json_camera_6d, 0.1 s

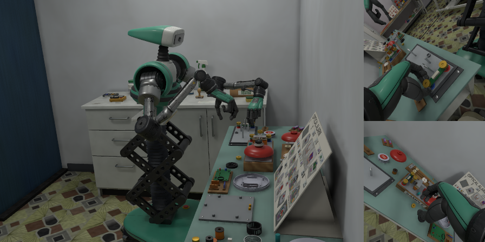R 198 -19 1668, 7 96 28, 99 -2 -17, 29, tips 15 25 124, 24 69 125, 7 70 126, -10 40 66, -22 39 59. L 394 5 2071, 7 96 28, 53 -27 80, 20, tips 16 -28 125, 25 -64 125, 5 -63 125, -9 -40 58, -22 -41 52. Base. Camera 648, -7 -96 -28
{"right": {"position": [0.198, -0.019, 1.668], "rotation": [0.153, -0.287, 0.946, 0.986, -0.025, -0.166], "gripper": 0.029, "thumb": [0.015, 0.025, 0.124], "index": [0.024, 0.069, 0.125], "middle": [0.007, 0.070, 0.126], "ring": [-0.010, 0.040, 0.066], "little": [-0.022, 0.039, 0.059]}, "left": {"position": [0.394, 0.005, 2.071], "rotation": [-0.846, -0.087, 0.526, 0.528, -0.273, 0.804], "gripper": 0.020, "thumb": [0.016, -0.028, 0.125], "index": [0.025, -0.064, 0.125], "middle": [0.005, -0.063, 0.125], "ring": [-0.009, -0.040, 0.058], "little": [-0.022, -0.041, 0.052]}, "base": [0.000, 0.000, 0.000]}

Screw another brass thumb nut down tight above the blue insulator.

{"right": {"position": [0.198, -0.019, 1.669], "rotation": [0.152, -0.286, 0.946, 0.986, -0.025, -0.166], "gripper": 0.030, "thumb": [0.014, 0.024, 0.125], "index": [0.024, 0.068, 0.125], "middle": [0.007, 0.070, 0.125], "ring": [-0.010, 0.040, 0.066], "little": [-0.021, 0.039, 0.059]}, "left": {"position": [0.393, 0.005, 2.073], "rotation": [-0.995, 0.050, 0.086, 0.069, -0.284, 0.956], "gripper": 0.023, "thumb": [0.016, -0.027, 0.125], "index": [0.025, -0.067, 0.125], "middle": [0.005, -0.066, 0.125], "ring": [-0.009, -0.040, 0.058], "little": [-0.021, -0.041, 0.052]}, "base": [0.000, 0.000, 0.000]}
